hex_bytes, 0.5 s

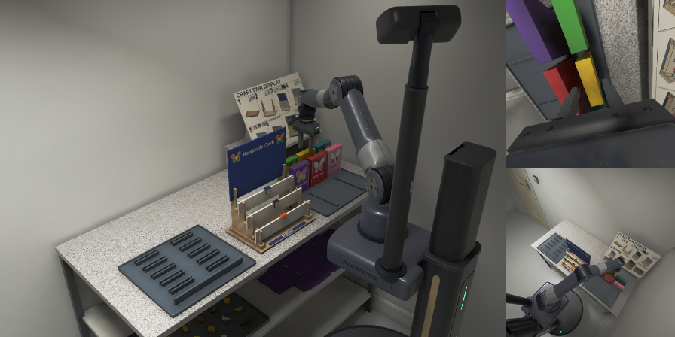R 208 861 1830, 0 100 0, -70 0 72, 46. Base. Camera 1821, -1 46 89, 100 2 0

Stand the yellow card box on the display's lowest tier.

8068029A18037E480095E800800800
